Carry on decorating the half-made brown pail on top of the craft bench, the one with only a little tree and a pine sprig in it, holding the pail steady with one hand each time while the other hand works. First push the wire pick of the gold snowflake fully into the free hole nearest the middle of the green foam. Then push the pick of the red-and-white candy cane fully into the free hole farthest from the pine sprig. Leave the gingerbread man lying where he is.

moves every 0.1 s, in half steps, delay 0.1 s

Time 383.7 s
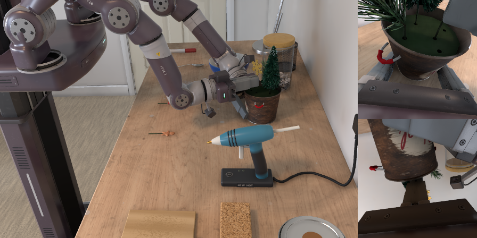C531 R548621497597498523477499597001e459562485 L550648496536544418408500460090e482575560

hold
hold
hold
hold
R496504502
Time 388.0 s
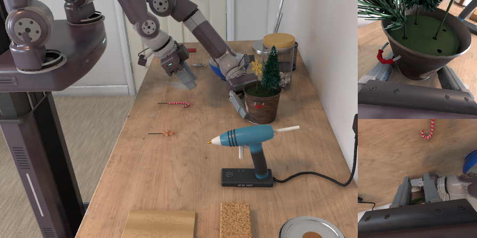C531 R500626508548587512506483598028e438516494 L550648496535544417408500461090e482575560

R455526545494502536500
R453532547494500536500
R455540551492500537500
R457550551492498537500
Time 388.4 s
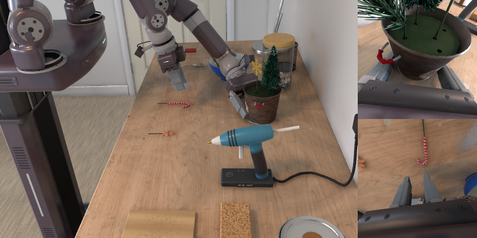C531 R491632517524597507511490599028e442517500 L550648496535544417408500461090e482575560

R465558544492498533500
R474564534492498525500
R483556521493498516500
R491538511497500510500
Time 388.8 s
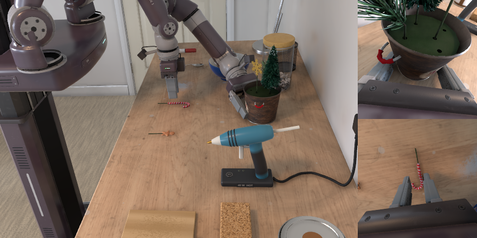C531 R485645526502600500511499599028e450526510 L550648496535544417408500460090e482575560

R494518502500500504500
R498506500
hold
R498498500
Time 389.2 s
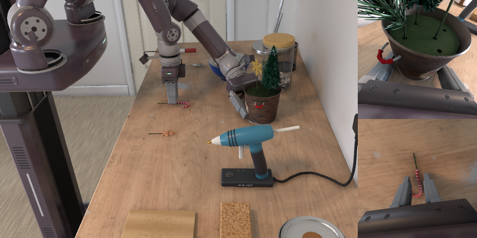C531 R484649527499600500511500599028e453531512 L550648496536544417408500460090e482575560

hold
R500500500
R504502500
R506504500500500498500
R506506500
R506506500
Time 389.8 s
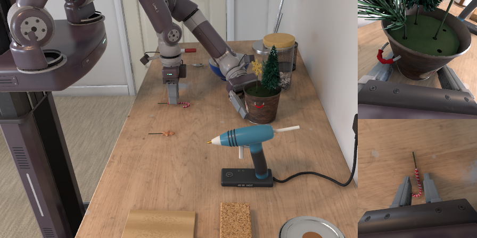C531 R485650527499600500511500599028e454532512 L550648496536544417408500460090e482575560

R506506500
R502508500
R500508500
R498508500
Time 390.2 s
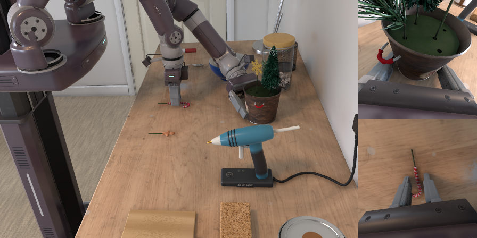C531 R487652527500600500511500599028e455534512 L550648496536544417408500460090e482575560

R498508500
R498510500
R498498500
hold
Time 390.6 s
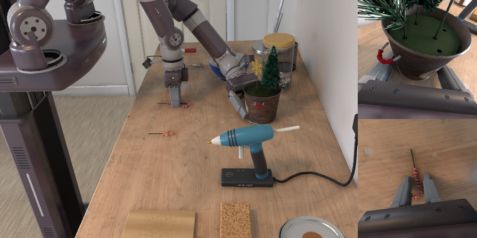C531 R487653527500600500511500599028e455535513 L550648496535544417408500461090e482575560

hold
hold
hold
hold
R498500500500500498472
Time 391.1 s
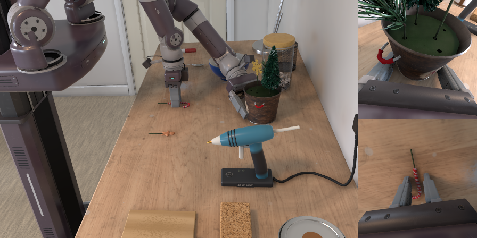C531 R487653527500600500511500599028e455535513 L550648496535544417408500460090e482575560

hold
R498500498
hold
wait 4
R500486498
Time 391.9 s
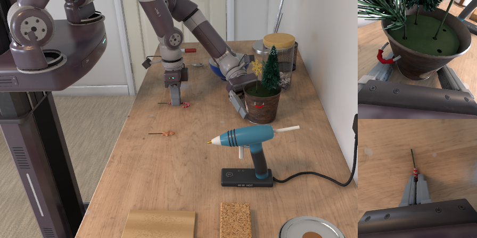C531 R487653527501600500511500599006e455535513 L550648496535544417408500460090e482575560

R504468496502500496500
R515440487505498486500
R525422478509494477500
R532422472508494471500
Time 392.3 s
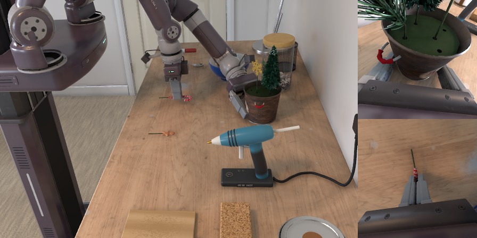C531 R489644525508600503510496599006e452529510 L550648496535544417408500461090e482575560

R536434468508494467500
R540444467508494465500
R542450467508494465500
R542456467506494464500
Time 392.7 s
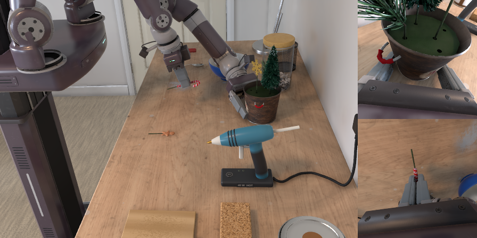C531 R497630519531595510503489599006e445518502 L550648496535544417408500461090e482575560

R542460467506494464500
R542462467506494464500
R544464467506496466500
R546466465504496464500
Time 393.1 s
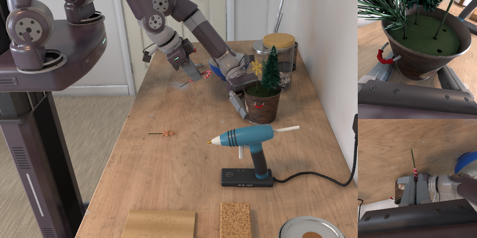C531 R507622512554583516495485599006e441515496 L550648496535544417408500460090e482575560

R546470467502496464500
R546470467502496462500
R546472467502498462500
R548474469502498462500
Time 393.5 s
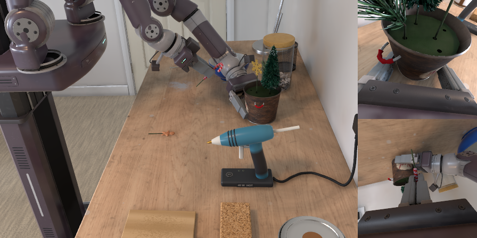C531 R517616504573566519488485598006e441517491 L550648496536544417408500460090e482575560

R548476469502498464500
R546480471500498464500
R546480471500498462500
R546484473500498462500
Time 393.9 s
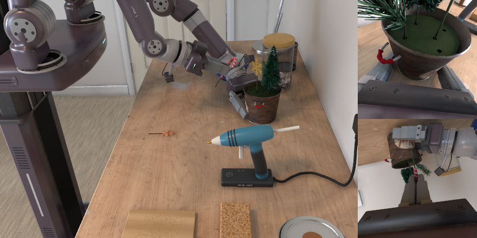C531 R527611498587544521483489598006e445523487 L550648496536544417408500460090e482575560

R546486475500498464500
R549490477500498464500
R547494479500498464500
R545498483500498466500
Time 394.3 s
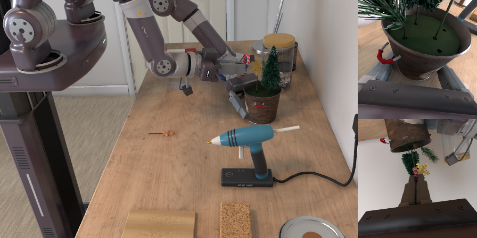C531 R538609492595520522478494597006e452534482 L550648496536544417408500460090e482575560

R539502489498500470500
R532506494499500480500
R522506501499500488500
R510504501
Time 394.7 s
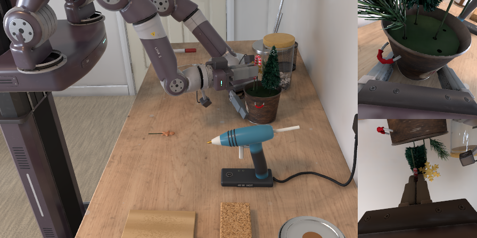C531 R546610490597502523477499597006e458546480 L550648496536544417408500460090e482575560

R500500502500500498500
hold
hold
R500504500
R500510500
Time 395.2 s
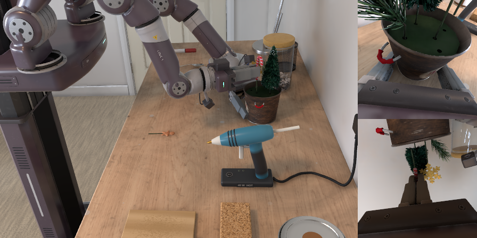C531 R547610490597500523477500597006e459549480 L550648496536544417408500460090e482575560

R500516500
R498520500
R498516500
R498510500
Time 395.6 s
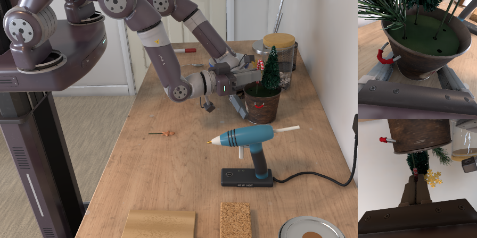C531 R548613490597500523477500597006e460552480 L550648496535544417408500460090e482575560

hold
hold
hold
R498500502
R496502502
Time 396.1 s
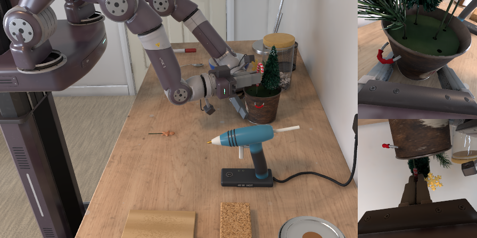C531 R548615490597500523477500597006e460553480 L550648496535544417408500460090e482575560

R496502500
R498504500
R498504500
R498504502
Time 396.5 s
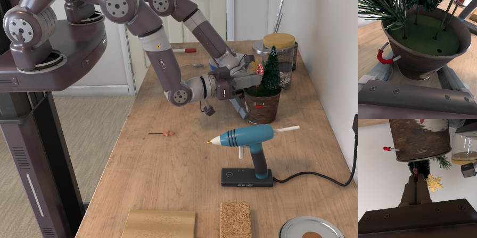C531 R547616490597500523477500597006e460554480 L550648496536544417408500460090e482575560

R498506502
R496508502498500498500
R496508502496500498500
R498508502
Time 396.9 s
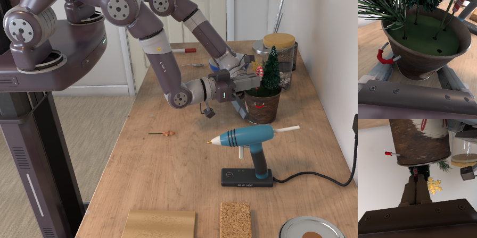C531 R547618490597500523477501597006e461556480 L550648496535544417408500460090e482575560

R498508502498500500500
R496510502
R496510500
R498510500
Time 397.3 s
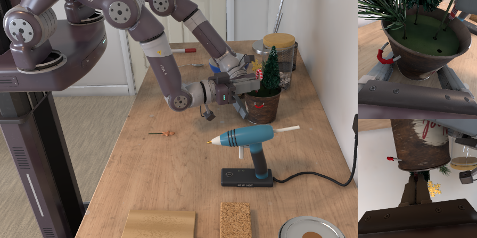C531 R547620490597500523477502597006e461558480 L550648496535544417408500461090e482575560

R498498500
R498496502500500502500
hold
hold
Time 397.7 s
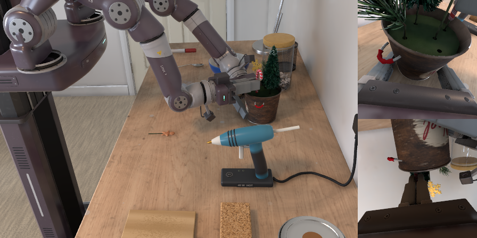C531 R547620490597500523477502597006e461558480 L550648496535544417408499461090e482575560

hold
hold
R498504500
R498510500
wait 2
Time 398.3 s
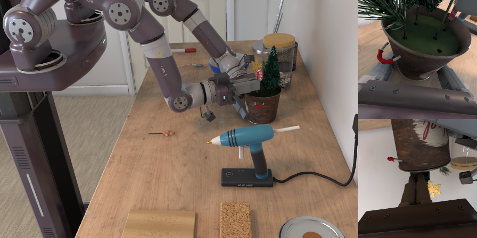C531 R547620490597499524477502597006e461559480 L550648496536544418408500460090e482575560

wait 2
R498506500
R498504500
hold
R496502500
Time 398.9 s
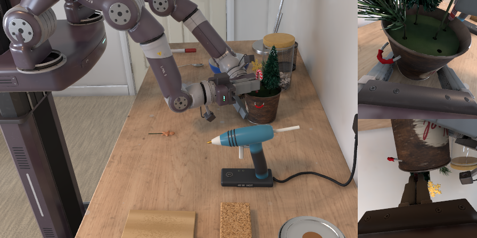C531 R547620490597499523477502597006e461559480 L550648496536544418408500460090e482575560

hold
hold
R496502500500500502510
R498502500500500502506
hold
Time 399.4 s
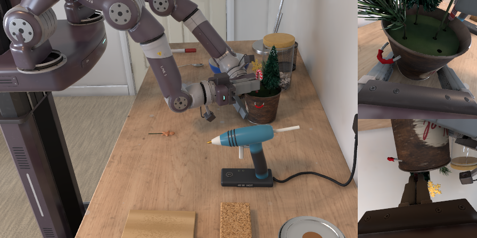C531 R547620490597499523477502597011e461558480 L550648496536544417408500460090e482575560

hold
hold
R496496502
R494494500
R486494499500500502500
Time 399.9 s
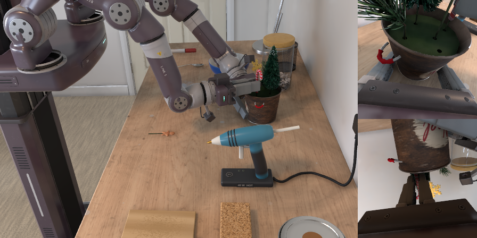C531 R547621490597500523477502597012e461558480 L550648496535544417408500460090e482575560

R474492496501502508500
R455482491501502518500
R443472486500502526500 L498498500
R449462489498500530500 L502496494
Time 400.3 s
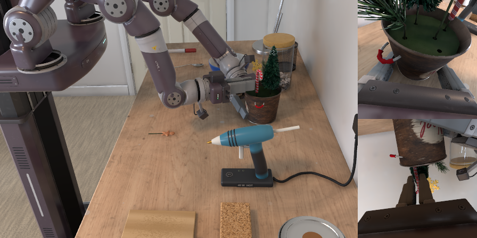C531 R542619489597506522478500597012e459551479 L550648496535544417408500461090e482575560

R463456492496498530540 L507496486
R478458495494498532540 L518496471
R486464497492498533539 L529496458
R490472499490498529500 L533498452
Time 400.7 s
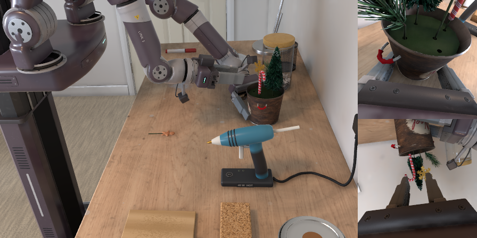C531 R534611487593528522478497597051e450532479 L552648493535544417408499461090e483577558

R490480499489498523500 L533498452
R492486501493498516500 L524496462
R496492500497500510500 L513496479
R498496500498500506500 L505496492
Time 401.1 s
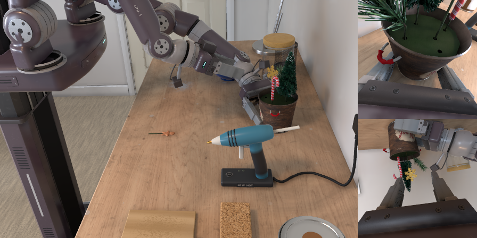C531 R532606486586546521477500597059e445521480 L559648482535544417408499461090e481593554

L500496500500498498510
R496498502
hold
hold
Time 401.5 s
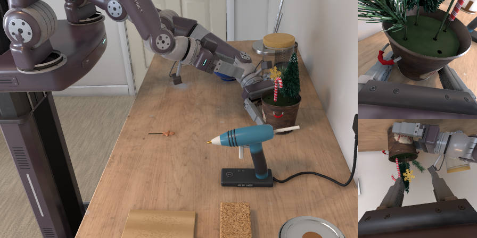C531 R532606486585548521477499597059e445520480 L560648482536544418408500460094e481594554

hold
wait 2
L494496504500500504500
L491496513503500510500
L482490533505498514500
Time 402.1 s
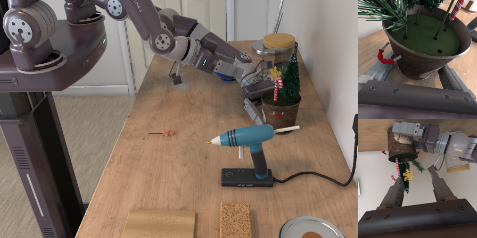C531 R532606486585548521477499597059e445520480 L560648482535545418408498460094e481593554

L473482552505498516500
L472476556
L473476548498502494500
Re500502500 L480480533495504484500e487482523
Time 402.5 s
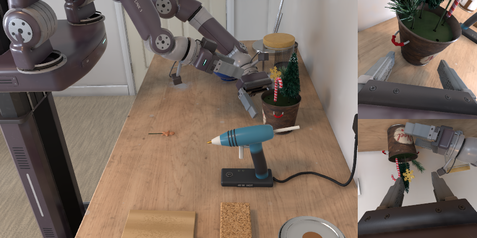C531 R532606486585548521477499597059e445520480 L556645492533549419409493459094e485576556

R498498500 L489488519497502484500
L495494508497502490500
hold
hold
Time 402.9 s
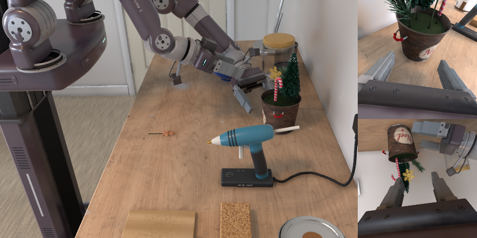C531 R532606486585548521477499597059e445520480 L554643495536544417408500460094e483573559

hold
hold
hold
hold
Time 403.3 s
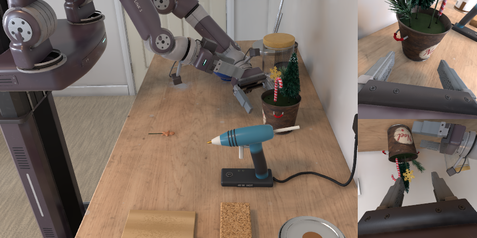C531 R532606486585548521477499597059e445520480 L554643495536544417408500460094e483573560

hold
hold
hold
hold
